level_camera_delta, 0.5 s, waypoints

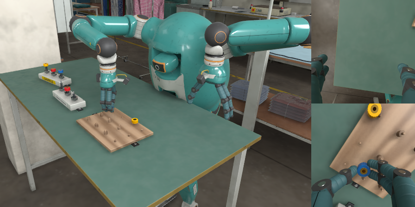R -169 473 954, 0 100 0, -18 0 -98, 16, tips 0 -18 145, 12 16 146, -12 16 146. L 182 391 801, 0 100 0, -74 0 67, 126, tips 0 75 145, 12 -74 147, -12 -74 147. Camera 531, 1 43 90, 100 -2 0

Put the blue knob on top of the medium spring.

R391469572500435500485t500507497i500495498m500496499 L500501500500500500500
